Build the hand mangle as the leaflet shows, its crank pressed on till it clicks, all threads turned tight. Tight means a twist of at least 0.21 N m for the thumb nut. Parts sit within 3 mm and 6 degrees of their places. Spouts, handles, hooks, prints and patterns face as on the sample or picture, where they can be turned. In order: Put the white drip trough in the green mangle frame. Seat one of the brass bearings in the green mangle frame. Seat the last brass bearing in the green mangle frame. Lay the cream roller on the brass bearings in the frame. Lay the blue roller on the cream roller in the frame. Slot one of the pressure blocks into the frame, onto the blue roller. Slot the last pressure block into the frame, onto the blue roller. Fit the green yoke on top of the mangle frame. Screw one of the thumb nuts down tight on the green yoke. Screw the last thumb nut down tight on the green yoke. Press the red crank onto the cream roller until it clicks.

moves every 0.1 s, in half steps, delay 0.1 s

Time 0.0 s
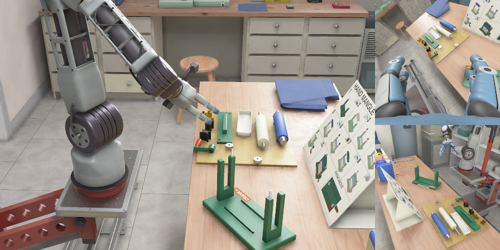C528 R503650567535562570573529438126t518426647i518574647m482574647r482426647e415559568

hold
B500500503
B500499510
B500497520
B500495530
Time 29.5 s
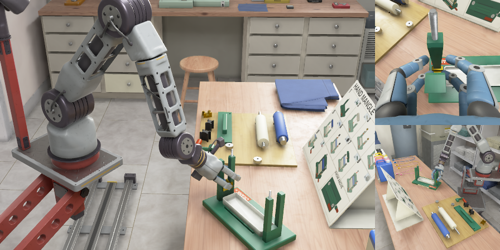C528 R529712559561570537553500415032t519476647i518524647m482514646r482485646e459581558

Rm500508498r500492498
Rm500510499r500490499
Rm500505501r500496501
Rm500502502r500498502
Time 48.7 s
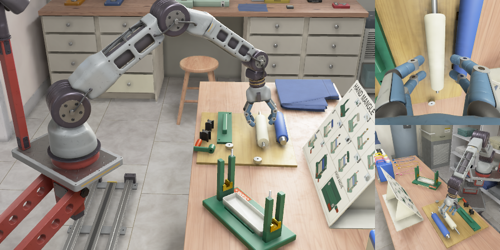C528 R570716662516599500598484493051t519467647i518533647m482533646r482467647e485605631

R503536500
R503540500
R504536499
R501524499
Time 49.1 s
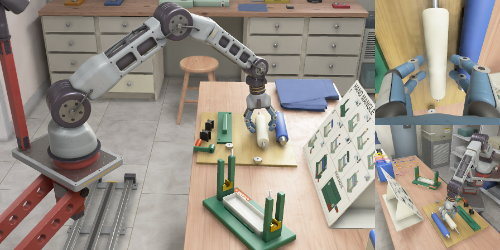C528 R570724662516599500598484493051t519467647i518533647m482533646r482467647e487609632

R501510501
hold
R500500500
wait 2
Rt500502500i500498500m500499500r500502500
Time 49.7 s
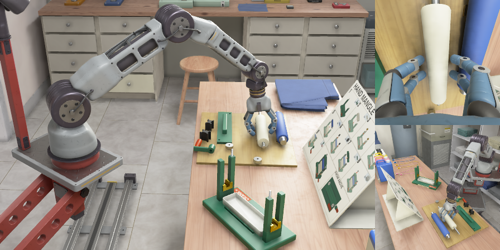C528 R570726662516599500598484493049t519468647i518533647m482533646r482467647e488610632

Rt500505500i500495500m500496500r500505500
Rt500505500i500495500
Rt500505500i500495500m500495500r500505500
Rt500505500i500495500m500496500r500505500
Rt500500499i500499500m500495500r500505500
Rt500506498i500492498m500493499r500508498
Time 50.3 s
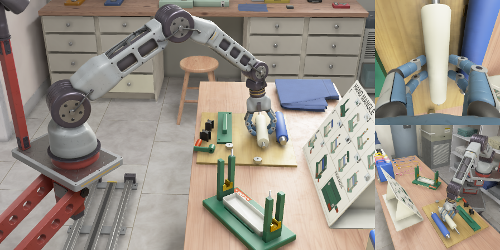C528 R570726662516599500598484493042t519471647i518529647m482529647r482472647e488610632

Rt500517495i500476492m500477493r500523493
Rt500527490i500462484m500464485r500536484
Rt500529488i500459481m500461482r500540481
Ri500460481
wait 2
R500484500
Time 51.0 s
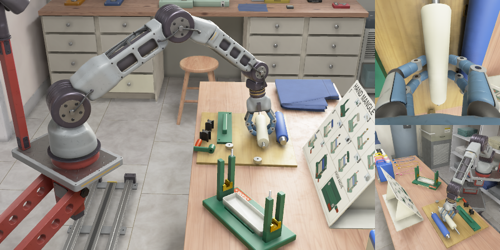C528 R570726662516599500598484493037t519474646i518527646m482527646r482474646e488610632

R500466500
R500436497500498500500
R499410496499494501500
R497392491500492503500
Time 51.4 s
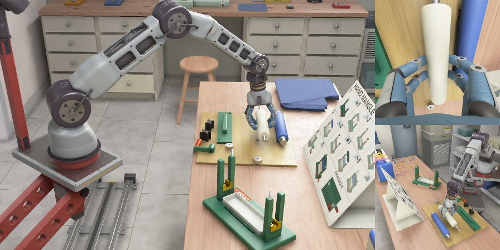C528 R570714661516599499599484495037t519474646i518527646m482527646r482474646e484604630

R498390486500492503500
R497392476500490503500
R493394469500488503500
R490402452500488503500
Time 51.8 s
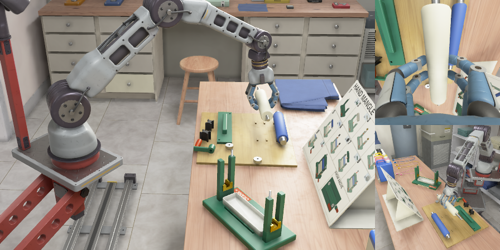C528 R569690657514599501599486502037t519474646i518527646m482527646r482474646e478593625

R488412437500488503500
R484430422498488504500
R481448409498488504500
R479472399500488506500
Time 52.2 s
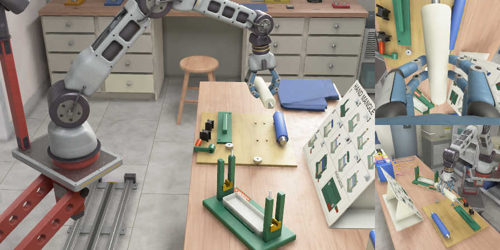C528 R565674637511599502599489513037t519474646i518527646m482527646r482474646e471584615

R480488393501486504500
R478496392500486503500
R477496393497488503500
R478500395498486504500
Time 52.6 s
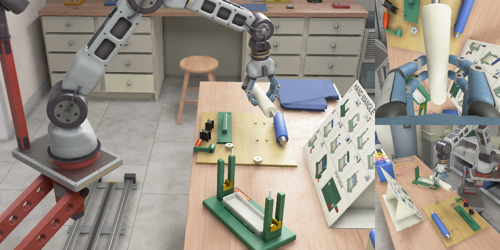C528 R560674617509600502597491521037t519474646i518527646m482527646r482474646e466578604

R480500393498486504500
R480498393498486504500
R478498395498486504500
R478498392498488504500
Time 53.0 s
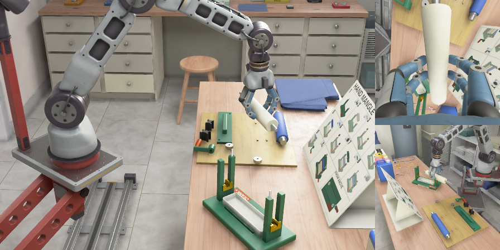C528 R555674594506600503594494532037t519474646i518527646m482527646r482474646e464576594

R478498392497488503500
R480498393497488503500
R478498395497488503500
R480498393500488503500
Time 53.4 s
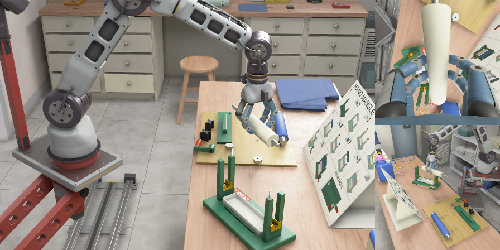C528 R550674567503600502591496542037t519474646i518527646m482527646r482474646e462575585

R480500393500488503500
R480504393497488503500
R480508396497490503500
R481518403497492503500
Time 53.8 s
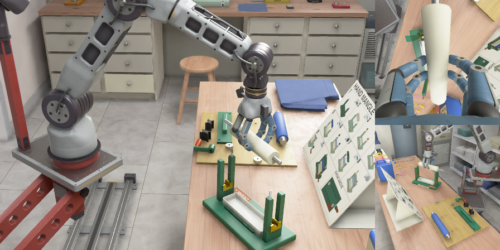C528 R545676547501600501587498549037t519474646i518527646m482527646r482474646e461577575

R482528416499492501500
R489530447499494501500
R495526477499496501500
R500514494
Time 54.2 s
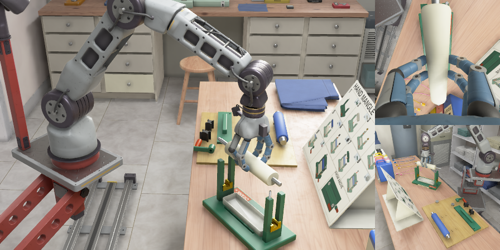C528 R542683534500600500585500553037t519474646i518527646m482527646r482474646e463580569

hold
R500500500
hold
hold
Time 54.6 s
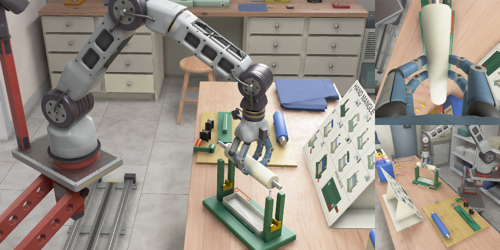C528 R542683534500600500585500553037t519474646i518527646m482527646r482474646e464580569

hold
R499510501
R499524501
R499538501
R500546500
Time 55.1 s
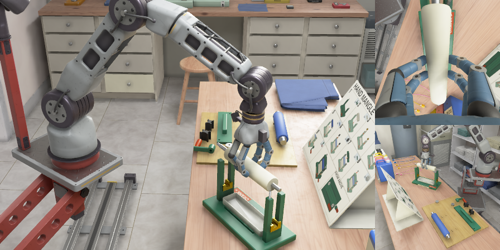C528 R542688534500600500585500553037t519474646i518527646m482527646r482474646e465581568

R500550500t500527489m500461481
R500550500
R500550500
R500550500499500499500
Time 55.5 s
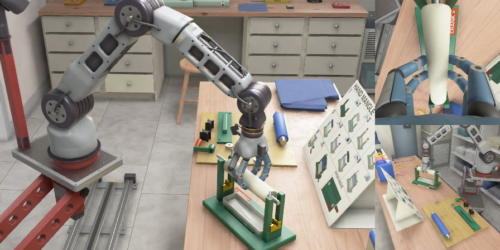C528 R542700534500600500585500553037t519474646i518527646m482527646r482474646e469585567

R500552500
R500548500
R500542500
R500532500
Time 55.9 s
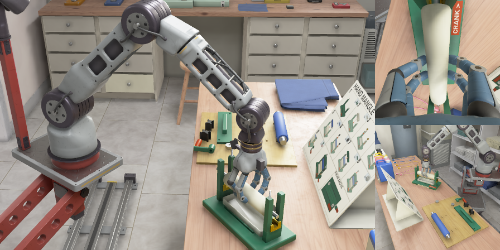C528 R542711534501600500585500553037t519474646i518527646m482527646r482474646e473590565

R500524500
R500514500
R500506500
hold
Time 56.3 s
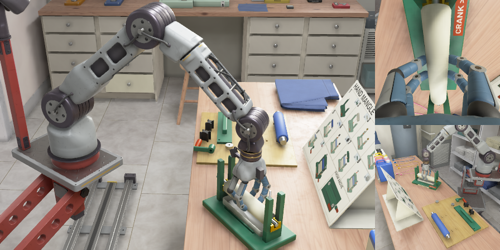C528 R542715534501600500585500553037t519474646i518527646m482527646r482474646e475592564

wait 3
R500502500t500514496i500478493m500479493r500521493
Rt500499500i500499500m500499500r500501500
Ri500501500m500501500r500499500
hold
Rt500500499
Rt500499500i500501500m500501500r500499500
Rt500496500i500504500m500504500r500496500
Rt500495501i500505500m500505500r500494500
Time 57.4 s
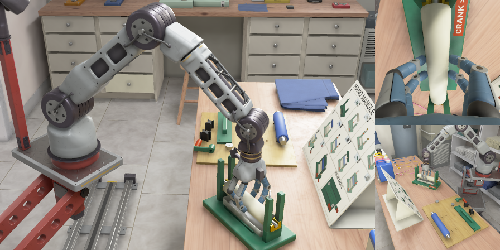C528 R542715534501600500585500553044t519470646i518530647m482530646r482470647e475592564

Ri500504500m500504500r500496500
Rt500499500i500502500m500502500
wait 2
R500484500
R499466501
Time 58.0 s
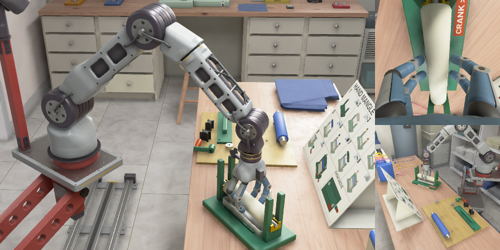C528 R542715534501600500585500553050t519467646i518534647m482534646r482467647e475591564

R501438507504502502500
R507418516506506503500
R514412536507508504500
R521420557508510506500
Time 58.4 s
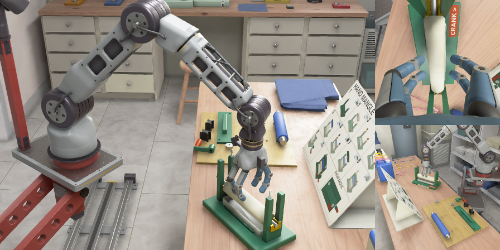C528 R543700537500600502586499550050t519467646i518534647m482534646r482467647e470586568

R527438579511510506500
R531460592511510506500
R536478600512512508500
R538490602514512506500
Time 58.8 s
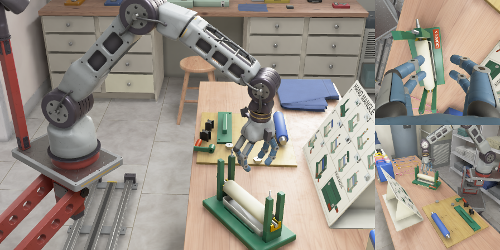C528 R549689555496599510590500543050t519467646i518534647m482534646r482467647e472585575

R538498602514512506500
R535500602513512505500
R536502603514514503500
R536502603515514505500
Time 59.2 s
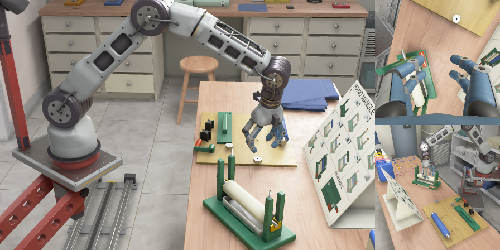C528 R559688580493597522594499533050t519467646i518534647m482534646r482467647e478589582

R535502602515514505500
R535502602515514505500
R536500600517514503500
R536504603515512502500
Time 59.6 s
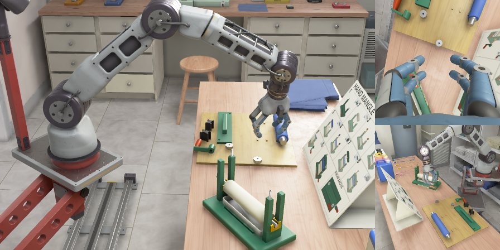C528 R566688600492595532597500524050t519467646i518534647m482534646r482467647e484594589

R536502603515512502500
R536502603515514502500
R536502600515514502500
R535502602515514502500
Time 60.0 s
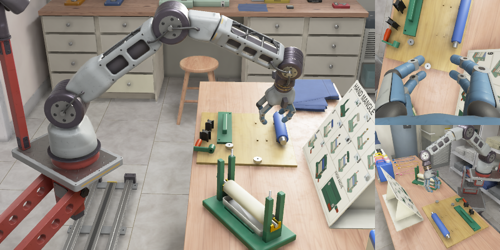C528 R575688626494590544599500513050t519467646i518534647m482534646r482467647e489601597

R535504602517514501500
R535506602516514499500
R535516602514512500500
R533528597514512500500
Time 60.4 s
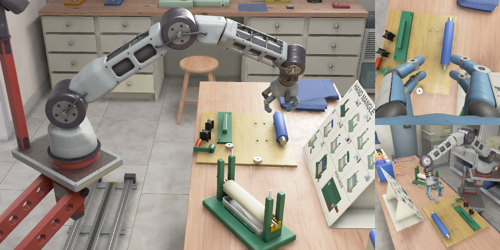C528 R583690648498584554600500503050t519467646i518534647m482534646r482467647e494609605

R530548587513512499500
R524566576513510499500
R519582556513510499500
R512584533510510499500
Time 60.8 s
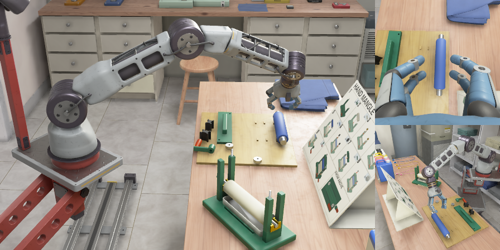C528 R589703665503579561600500495050t519467646i518534647m482534646r482467647e499621612

R504566516507506499500
R501542507504504499500
R501520501
R500508500501500499500
